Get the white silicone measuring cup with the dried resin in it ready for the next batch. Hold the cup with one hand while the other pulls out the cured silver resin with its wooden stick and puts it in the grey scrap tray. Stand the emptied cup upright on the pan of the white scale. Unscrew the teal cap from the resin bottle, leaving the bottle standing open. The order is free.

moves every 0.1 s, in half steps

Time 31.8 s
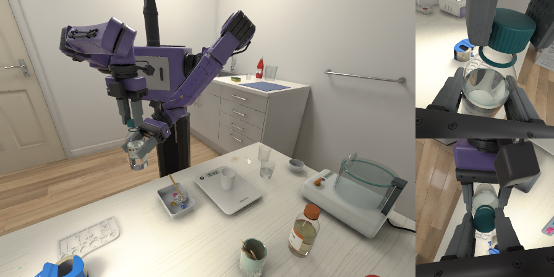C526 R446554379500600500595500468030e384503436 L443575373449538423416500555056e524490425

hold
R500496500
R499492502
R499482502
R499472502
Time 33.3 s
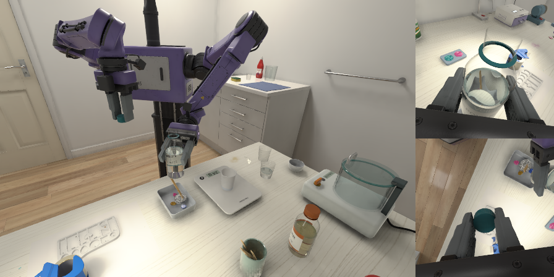C526 R440551378500600500595500468030e380500436 L478575362480538409402500521056e536489433

R490584496 L652500462500454500500
R492594495e484552485 L654502468500452500500
R493600496e485558486 L654506478498452499500
R493602496 L655512487498452499500
R493602496 L652514495498454499500e521506518
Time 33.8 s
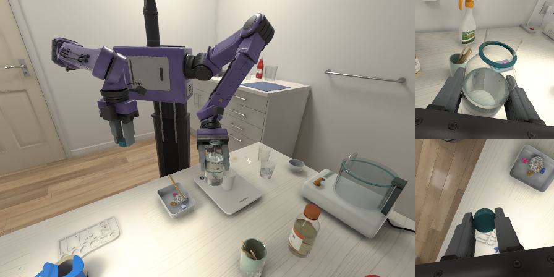C526 R438571377500600500595500468030e376511433 L509577356510537408401500489056e543490439

R492600495 L649516500500454500500
R493598496 L649516505500454500500
R493596496 L650518506500452500500
R493596496 L653520505500454500500e515514510
R493598496 L653524503500456500500
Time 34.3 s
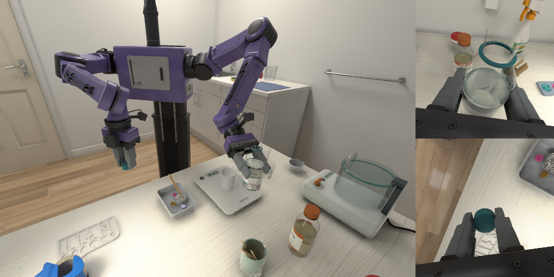C526 R437591376500600500595500468030e376521432 L540581357539538416409499458056e547492443

R492600497 L646532494500462500500
R493598496 L637542483501470498500
R493594496 L626554469
R495590497 L617564461500490500500
R497580498 L609570456e515578481
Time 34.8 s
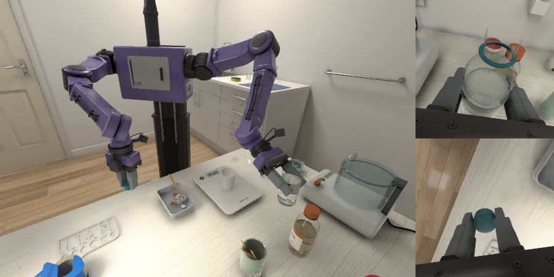C526 R436611375500600500595500468030e379533433 L567591351552538423417500444056e552502442

R497568501 L599572456e503574473
R499554502 L580570463
R499544502 L559566471
R499530502 L535554482
R499518502 L516542489
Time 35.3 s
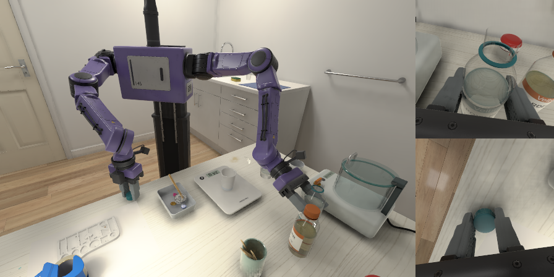C526 R436621375500600500595500468030e382539434 L581605344552538423418499443056e551515436

L505528496
R500502500500500500515 L498518499
hold
R500500500
hold
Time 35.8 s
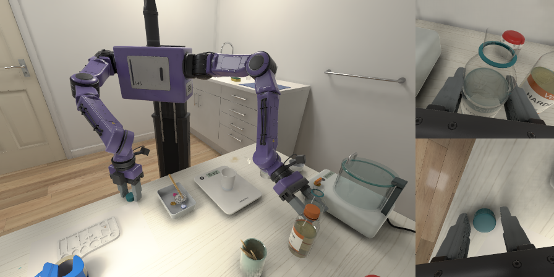C526 R436622375500600500595500468045e383540434 L581607344552537423418499443056e550518434

L500506500502500501520
hold
hold
hold
hold
